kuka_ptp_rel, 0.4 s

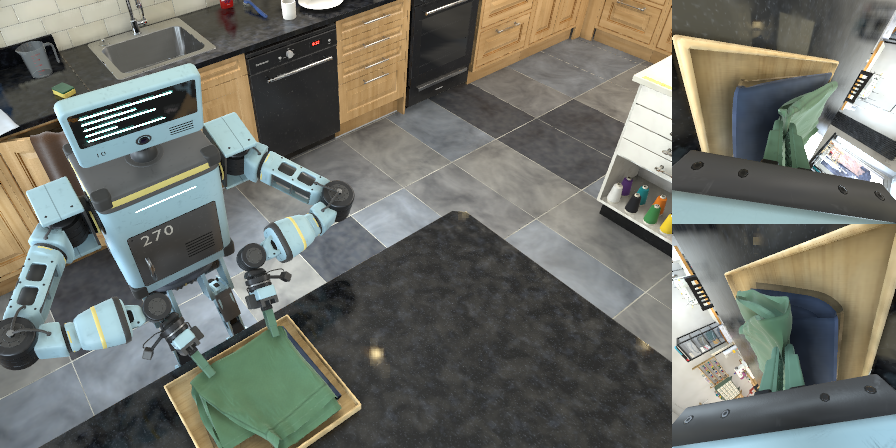R joints 89 42 -99 126 -156 70 3, 478 -108 1017, 74 20 -64, -65 -2 -76, 5. L joints 80 37 -89 125 -158 78 -1, 472 83 1017, 75 -19 -64, 65 0 76, 6. Torso joints 511. Base. Camera 1301 -236 2229, -61 39 -69, 57 82 -4

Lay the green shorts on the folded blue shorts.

R: PTP_REL {A1 -1.75, A2 0.66, A3 -0.55, A4 3.31, A5 -1.69, A6 2.13, A7 1.60}
R: GRIP(4.2)
L: PTP_REL {A1 -0.87, A2 0.45, A3 -1.83, A4 3.31, A5 -1.46, A6 2.29, A7 2.82}
L: GRIP(4.1)
SET_torso({t1 -1.1})
